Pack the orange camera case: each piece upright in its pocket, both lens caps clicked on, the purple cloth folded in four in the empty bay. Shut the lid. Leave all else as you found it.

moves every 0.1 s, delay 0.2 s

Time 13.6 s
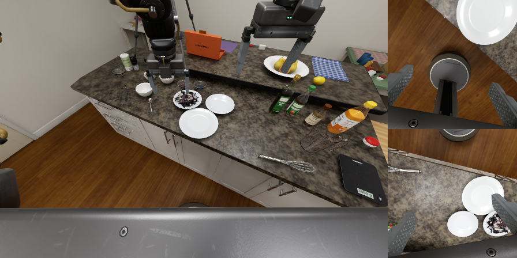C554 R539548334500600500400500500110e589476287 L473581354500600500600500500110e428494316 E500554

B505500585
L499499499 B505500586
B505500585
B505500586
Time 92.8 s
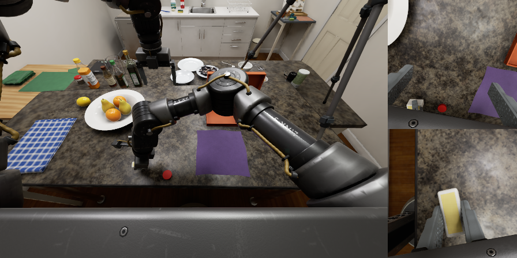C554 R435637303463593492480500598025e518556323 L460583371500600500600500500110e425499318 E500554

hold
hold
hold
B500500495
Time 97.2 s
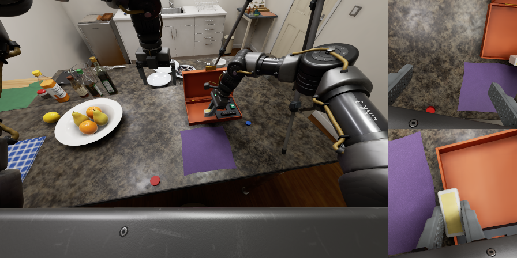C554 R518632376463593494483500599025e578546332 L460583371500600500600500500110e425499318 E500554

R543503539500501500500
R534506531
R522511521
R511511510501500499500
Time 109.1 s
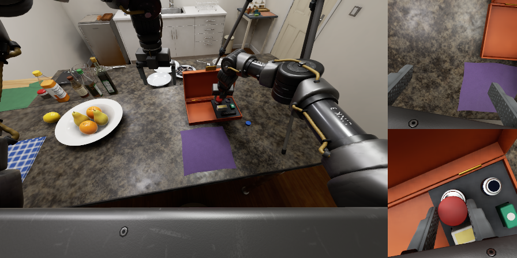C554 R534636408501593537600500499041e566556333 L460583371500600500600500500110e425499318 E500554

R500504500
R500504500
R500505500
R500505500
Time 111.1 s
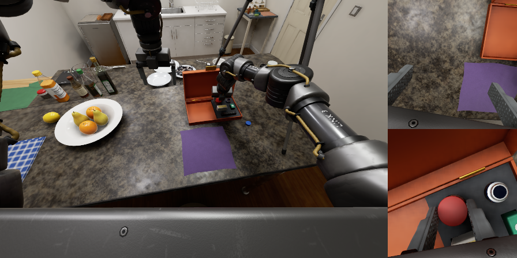C554 R534641409501593537600499499041e563559333 L460583371500600500600500500110e425499318 E500554

hold
hold
R499502500
R499504500
R499505499
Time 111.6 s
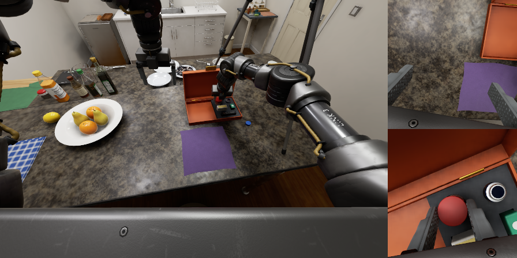C554 R534639410501593538600499499041e563558333 L460583371500600500600500500110e425499318 E500554

R500505499500500501510
R499503499500500501508
hold
hold
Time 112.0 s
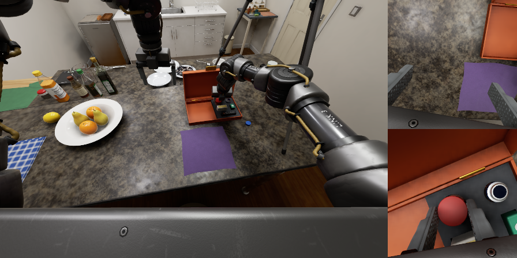C554 R534641410501593538600500499041e563559333 L460583371500600500600500500110e425499318 E500554

R501498500
R501491500
R502481499
R508474493500502500500
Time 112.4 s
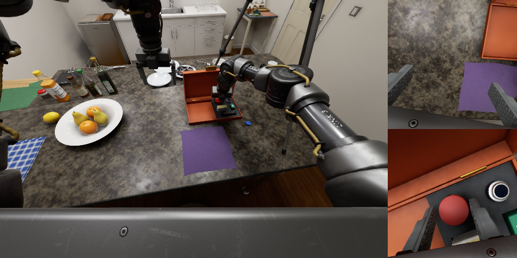C554 R534641410500593537600500499049e563560333 L460583371500600500600500500110e425499318 E500554

R516473485500504500500e530478499
R529483473500507500500
R539496464499509500500
R544505459499510500500
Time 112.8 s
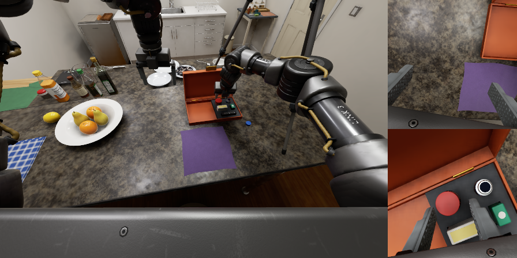C554 R538631406502593538600500495049e570554333 L460583371500600500600500500110e425500318 E500554

R545506458499510500500
R544506458500511500500
R543506458500511500500
R541506459500510500500e542494480
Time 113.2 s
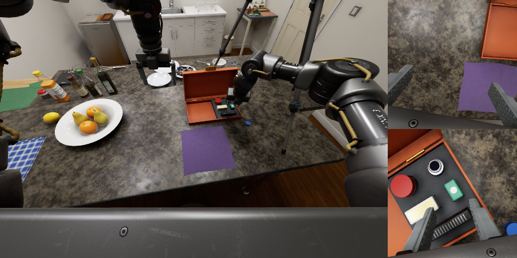C554 R555632390507593537598500482049e592552328 L460583371500600500600500500110e424500318 E500554

R540505461499510500500e536491480
R532504469499508500500e527492483
R522503479499506500500e517494489
R510502490e507495495
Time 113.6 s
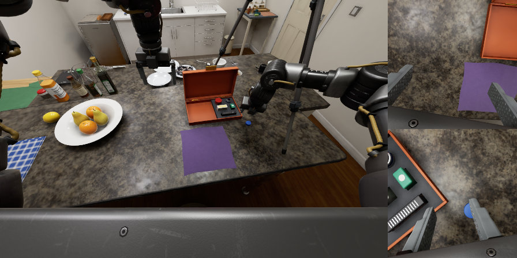C554 R571633375512593536595500468049e609550320 L460583371500600500600500500110e425499318 E500554

hold
R500500500
hold
hold
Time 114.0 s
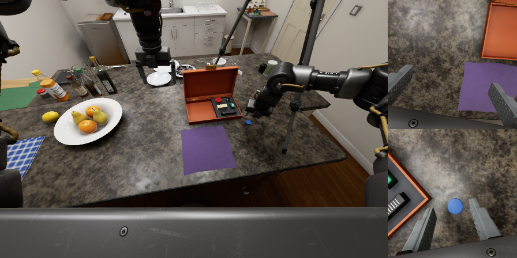C554 R575633371513593535594500465049e614548317 L460582371500600500600500500110e425499318 E500554

hold
R500508499
R500517500
R500528500
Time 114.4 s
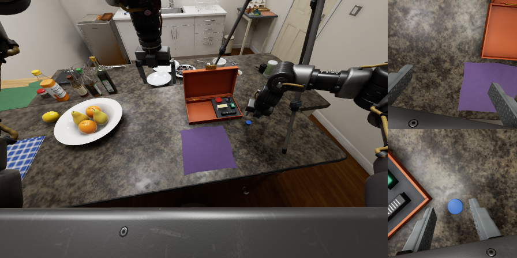C554 R575633371513593535594500465049e614548317 L460582371500600500600500500110e425499318 E500554

R500532500
R501528499e497514501
R501519500
R500509500
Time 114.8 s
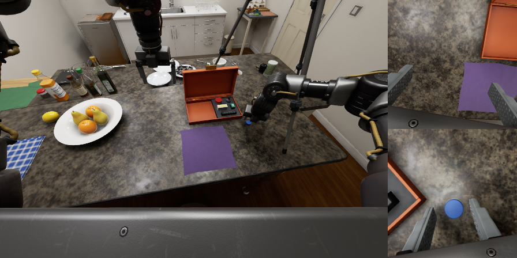C554 R575644370513593535594500465049e613554317 L460582371500600500600500500110e425499318 E500554

hold
hold
R500500500500500500460
R500500500500500500460
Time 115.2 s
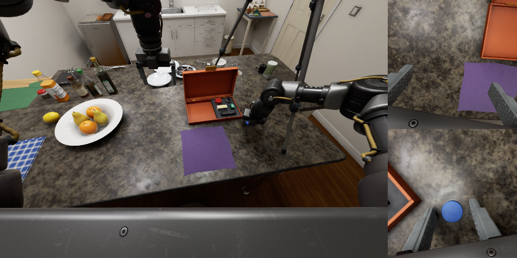C554 R575649371513593535594500465049e612557317 L460583371500600500600500500110e425499318 E500554

R500500499500500500460
R500500499500500500462
hold
hold
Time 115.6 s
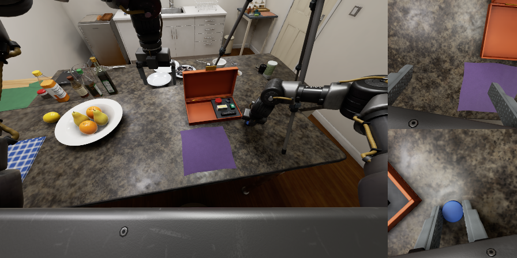C554 R575649370513593535594500465029e612557317 L460583371500600500600500500110e425499318 E500554

R500498500
R500489500
R499479502
R494468508
R488464516
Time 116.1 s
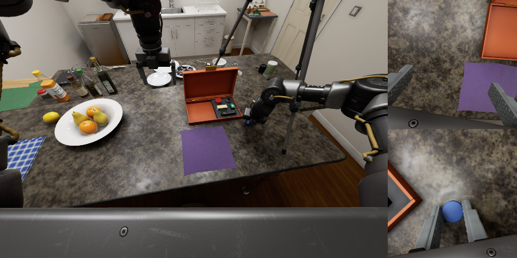C554 R575646370513593535594500465029e613557317 L460583371500600500600500500110e425499318 E500554

R478472531
R470486543
R465496550
R464498551
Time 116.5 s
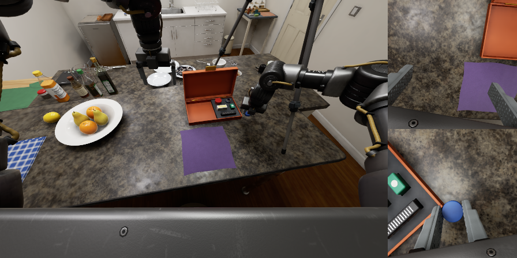C553 R569635379513593535594500465029e608550321 L460583371500600500600500500110e424499319 E500554

R465498549
R468497545
R474497536
R482498525
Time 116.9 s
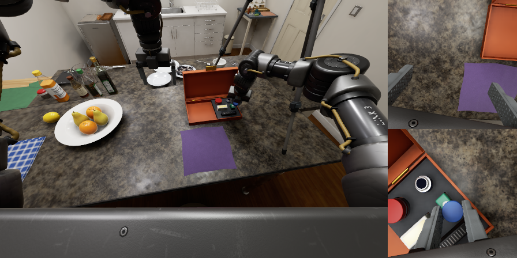C554 R556634398513593534594500465029e587551329 L460583371500600500600500500110e425499318 E500554

R491500513501500500500
hold
hold
hold
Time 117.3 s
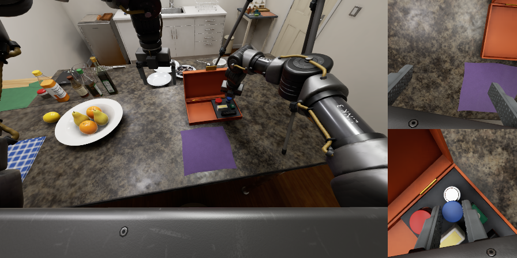C554 R549634407513593535594500465029e570552333 L460583371500600500600500500110e425499318 E500554

hold
R502503505
R504506511
R506508513
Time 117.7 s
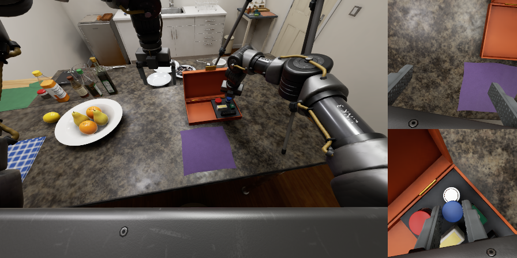C554 R549634408513593535594500465029e570553333 L460583371500600500600500500110e425499318 E500554

R506507512
R504506508
R502505503
R500504500
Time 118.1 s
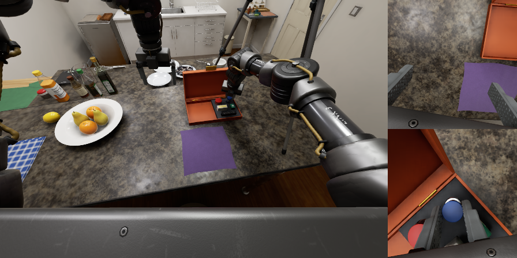C554 R552637412513593535594500465029e565555333 L460583371500600500600500500110e425499318 E500554

R500503499
R500504500
R500506500
R500506500
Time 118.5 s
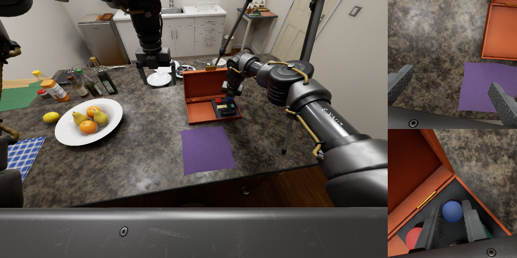C554 R552638413513593535594500465029e563557333 L460583371500600500600500500110e425499318 E500554

R500506500
R500507500
R500507500
R500509499
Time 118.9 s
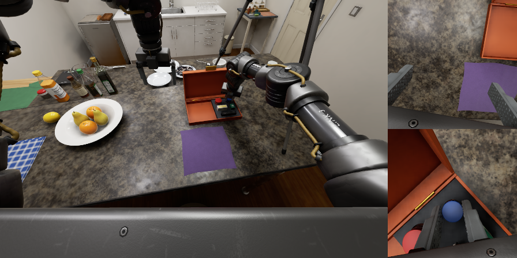C554 R552640413513593535594500465029e562559333 L460583371500600500600500500110e425499318 E500554

R500511499
R500512499
R501510500
R501507499
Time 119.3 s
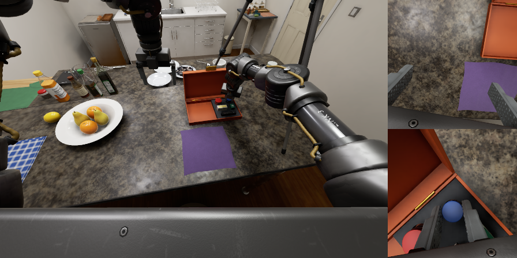C553 R552641414513592536593500465029e562560334 L460583371500600500600500500110e425499319 E500554

R501504499
R501501499
R501498499
R501495499
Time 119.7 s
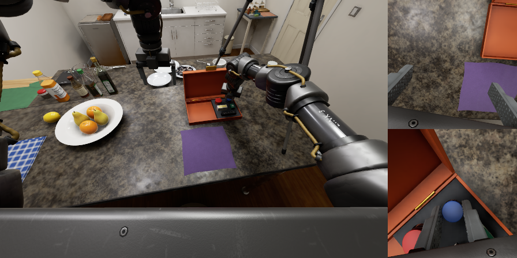C554 R552641413513592536594500465029e562559333 L460583371500600500600500500110e425499319 E500554

R500492499
R500493499
hold
hold
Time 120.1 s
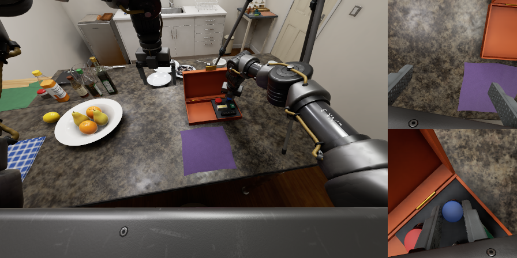C554 R552639413513593535594500465029e563558333 L460583371500600500600500500110e425499318 E500554

hold
R501502500 L502503497500497500460
R501505499 L504507493500493500460
R500507499 L506513488500488500460
R500507499500500500510 L508517485500484500460
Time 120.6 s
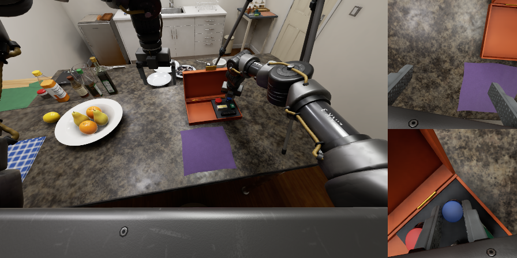C554 R552639413513593535594500465029e563558333 L460583371500600500600500502106e425499318 E500554

R501504499500500500508 L510520482500481500460
R501501499 L511520481500480500467
R500492500 L511521481500480500500
R500481500 L510521482500480500500
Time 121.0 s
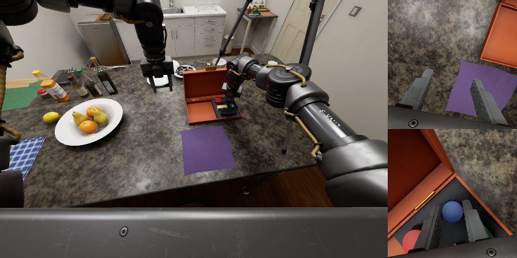C554 R552641413513593535594501465036e563559333 L463589365500600500598500522049e421503320 E500554

R498473494499495500500 L510521481500480500500
R496473486498490500500 L510520481500480500500
R495482479497485501500e535476497 L511521480500480500500
R496492475496481501493e535484495 L511521481500480500500
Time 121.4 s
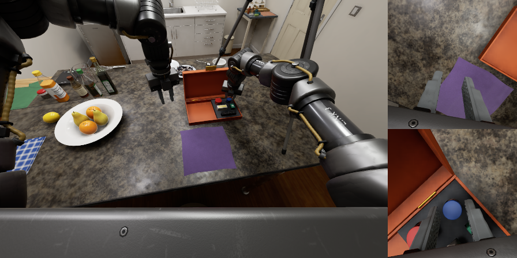C554 R552635412512593535594500466037e566555333 L467598358500600500588500548030e419509323 E500554

R496499473496480501500e532490494 L511521482500480500500
R495502473496479501500 L510522482500480500500
R494502473496479500500 L510521482500480499500
R494502473496479500500 L510521481500480499500e505514506
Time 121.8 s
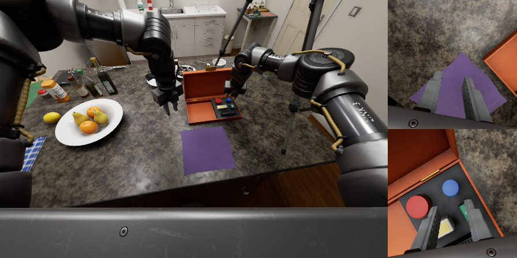C554 R550631403503594533599500489030e579548332 L471607351499600500572500570030e419515326 E500554

R494501472496480500500 L510521481500480500500
R495501473496480500500 L510520481500480500500
R495502473496480499500 L511521481500480500500
R495502473496480499500 L510521481500480500500
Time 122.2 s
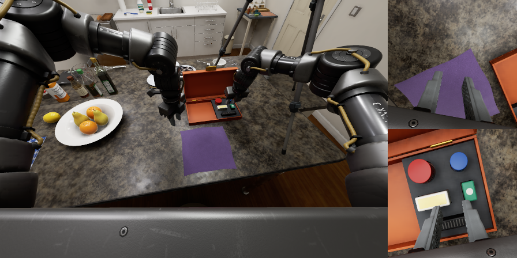C554 R548632392495596528598500518030e589546329 L475615343500600500550500587030e421521328 E500554

R495501473496480498500 L510521482500480500500
R496501472496479498500 L510521482500479500500
R496501472496479498500 L510521481500480500500
R496502472497480498500 L510522481500480500500
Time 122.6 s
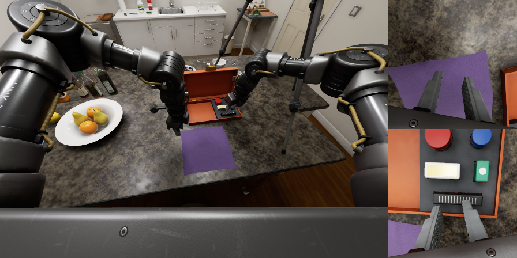C554 R545632381490597521590500544030e594544327 L479624336500600500524500597030e424529331 E500554

R496501473497480498500 L510526482500481499500
R496501473497480497500 L509531484500483499500e513525503
R496501473497480497500 L505530489500488500500
R496502473497480497500 L502524495500494500500
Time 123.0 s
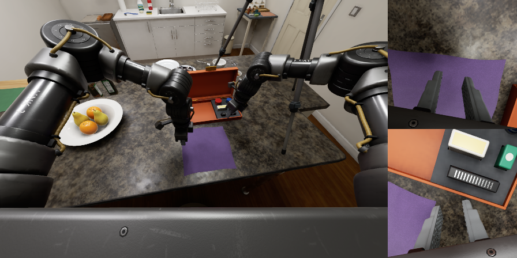C554 R544633371488598514574500568030e597543326 L483633329500600500497500600030e429537333 E500554

R497502473497479497500 L500514498
R497501473498479497500
R496500472498479497500
R496501472498480496500e496492501
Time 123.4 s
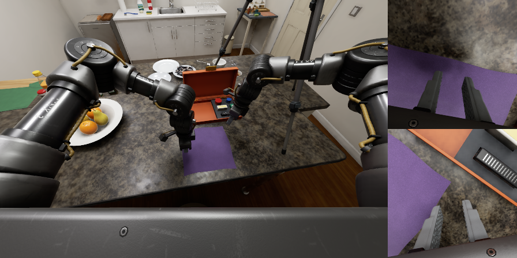C554 R543633360489599507552500585030e598541325 L485642326500600500486500599030e432545333 E500554

R497501473499480496500e495491501
R497501473499480496500
R497501474499480496500
R497503474499480496500
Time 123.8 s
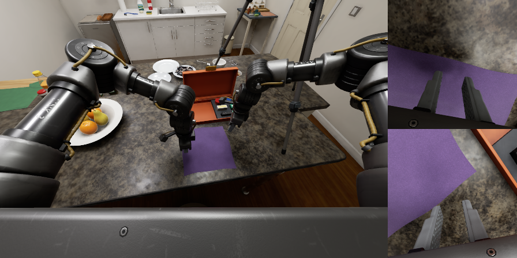C554 R541634349493600502526500597030e596538325 L485642326500600500486500599030e432545333 E500554

R497508474499480497500
R497513476500482497500
R498518483500487498500
R499519491500493498500
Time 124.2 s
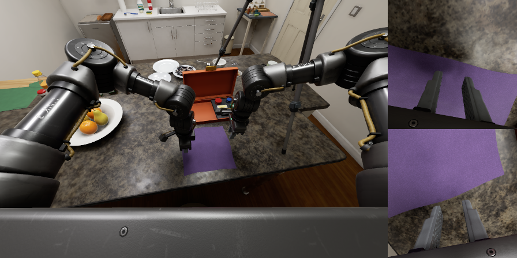C554 R540635339498600500498500600030e594537326 L485642326500600500486500599030e432545333 E500554

R500513497500497499500
R500506499500499500500
hold
hold
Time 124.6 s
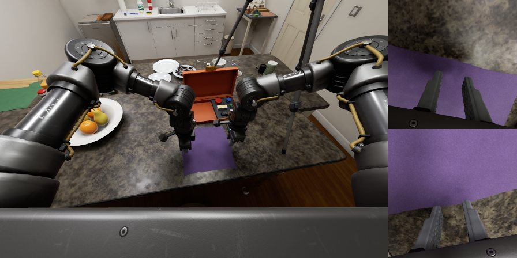C554 R540642334500600500486500599030e591542328 L485642326500600500486500599030e432545333 E500554

hold
R500509499 L500509498
R499518498 L501518498
R500521498 L501521498
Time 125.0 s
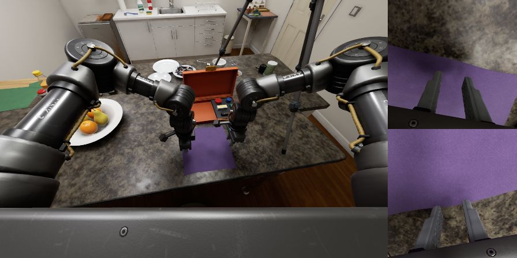C554 R540642334500600500485500599030e592542328 L485642326500600500486500599030e432545333 E500554

R500517499 L500517499
R500512499 L500511499
R499507499500500500491 L500507499500500500491
L500503499500499500500
